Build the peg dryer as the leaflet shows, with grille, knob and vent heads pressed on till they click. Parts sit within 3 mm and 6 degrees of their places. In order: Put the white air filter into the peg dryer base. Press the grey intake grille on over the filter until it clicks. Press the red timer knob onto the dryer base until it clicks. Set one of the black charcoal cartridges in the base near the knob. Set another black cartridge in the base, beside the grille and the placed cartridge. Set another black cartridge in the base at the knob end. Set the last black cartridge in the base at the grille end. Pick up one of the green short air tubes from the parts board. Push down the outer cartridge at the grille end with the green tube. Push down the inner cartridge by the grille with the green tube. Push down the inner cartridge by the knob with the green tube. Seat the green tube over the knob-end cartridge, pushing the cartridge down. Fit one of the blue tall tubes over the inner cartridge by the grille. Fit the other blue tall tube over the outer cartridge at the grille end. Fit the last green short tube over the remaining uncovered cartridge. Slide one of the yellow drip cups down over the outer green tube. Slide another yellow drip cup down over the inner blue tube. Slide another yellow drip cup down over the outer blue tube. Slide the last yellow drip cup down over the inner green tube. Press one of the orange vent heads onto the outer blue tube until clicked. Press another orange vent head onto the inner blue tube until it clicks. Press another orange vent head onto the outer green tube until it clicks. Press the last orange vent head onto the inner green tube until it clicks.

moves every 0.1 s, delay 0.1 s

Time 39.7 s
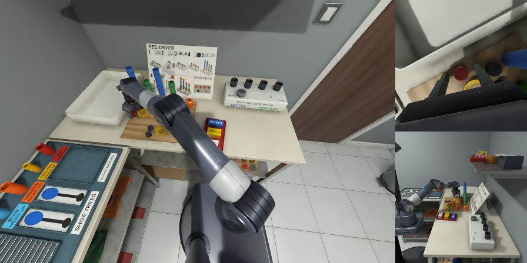C556 R402658387468594510531500595058e479583322 E500556

R501498499500500500460
R501499499500500501460
R501499499500500501465
hold
hold
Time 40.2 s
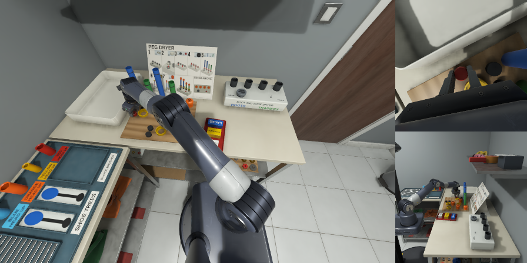C556 R402657387467594510531500595030e479583322 E500556

hold
R502488499
R504477499
R514472499501502500500
R526473499500503500500
R539473500500505500500
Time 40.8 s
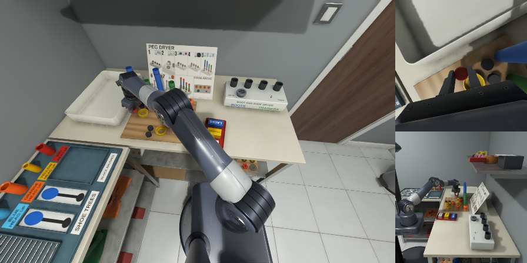C556 R407649387467594512533500595030e481577320 E500556

R548476500500508499500
R552480499500509499500
R553483499500510500500
R555485500500511500500
R555487500500512499500
